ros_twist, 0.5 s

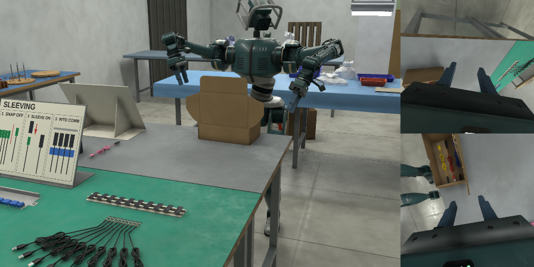R 588 -213 1086, 1 32 -95, 100 -3 0, 50. L 635 316 1002, 39 -29 -87, 91 -1 41, 51. Base. Camera 2332 595 1436, -88 -37 -31, -38 93 -2

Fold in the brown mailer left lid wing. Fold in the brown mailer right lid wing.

right_twist: {linear: {x: 0.000, y: 0.000, z: 0.000}, angular: {x: 0.00, y: 0.00, z: 0.00}}
right_gripper: {position: 0.050}
left_twist: {linear: {x: -0.056, y: -0.141, z: 0.085}, angular: {x: -0.65, y: 0.78, z: -0.22}}
left_gripper: {position: 0.051}
cmd_vel: {linear: {x: 0.000, y: 0.000}, angular: {z: 0.000}}
